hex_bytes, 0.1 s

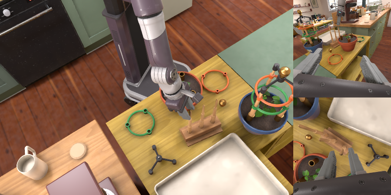R 40 875 433, 31 94 -13, -41 1 -91, 32. L 192 834 998, -30 19 -94, -88 32 35, 94. Base. Camera 1876, -11 86 49, 99 12 0

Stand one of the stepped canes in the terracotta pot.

800800800800800800A99800800800800800800000800800800
